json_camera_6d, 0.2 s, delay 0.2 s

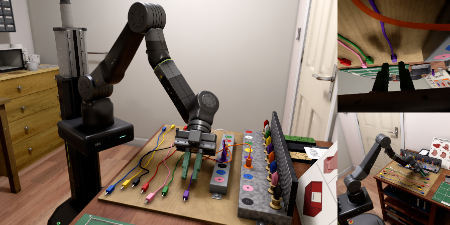R 55 165 676, -23 83 -51, 96 10 -28, 17. Camera 407, 0 -95 -30
{"arm": {"position": [0.055, 0.165, 0.676], "rotation": [0.184, 0.547, 0.816, 0.955, 0.097, -0.280], "gripper": 0.017}}

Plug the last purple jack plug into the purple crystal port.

{"arm": {"position": [0.048, 0.189, 0.657], "rotation": [0.171, 0.546, 0.820, 0.961, 0.092, -0.261], "gripper": 0.017}}
